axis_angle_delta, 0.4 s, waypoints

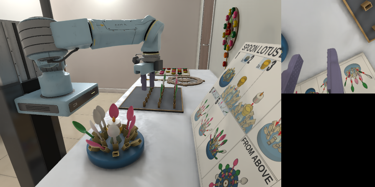R 572 -92 145, -1 1 -100, 44 90 0, 40. Camera 663 -674 315, -21 92 -33, 98 21 -4

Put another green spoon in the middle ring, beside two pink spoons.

position: 1.8 16.2 -1.6; rotation: -0.07 -0.29 0.95 27.1
